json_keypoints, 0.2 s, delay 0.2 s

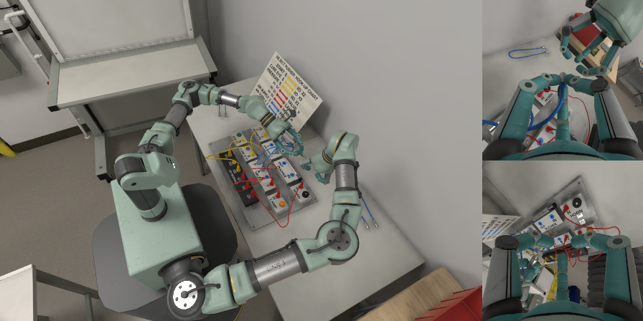R 580 19 228, 3 27 -96, -89 -44 -15, 30, tips 0 -23 132, 19 11 133, -20 11 133. L 566 110 249, 38 -85 -37, -31 -49 81, 7, tips 0 11 145, 9 -6 146, -11 -6 146. Base. Camera 112 -344 1044, 24 52 -82, 91 -42 0
{"right": {"points": [577.3, -13.9, 343.8, 602.3, 30.0, 232.2, 558.4, 8.2, 224.8], "thumb": [0.0, -22.9, 132.3], "index": [19.4, 11.3, 132.6], "middle": [-20.0, 11.5, 132.9]}, "left": {"points": [520.1, 211.8, 293.3, 561.3, 103.2, 260.3, 569.9, 116.7, 238.1], "thumb": [0.0, 11.4, 145.5], "index": [9.5, -6.3, 145.5], "middle": [-10.9, -5.8, 145.5]}, "base": [0.0, 0.0, 0.000]}

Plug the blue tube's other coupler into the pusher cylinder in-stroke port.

{"right": {"points": [518.9, -9.9, 343.9, 545.2, 6.4, 225.3, 495.9, 10.6, 225.3], "thumb": [0.0, -23.1, 132.2], "index": [19.5, 11.3, 132.7], "middle": [-20.2, 11.1, 133.0]}, "left": {"points": [546.8, 185.4, 312.4, 570.7, 114.8, 217.4, 574.9, 137.8, 205.0], "thumb": [0.0, -5.6, 135.5], "index": [-12.6, 7.7, 129.5], "middle": [11.2, 6.1, 130.5]}}
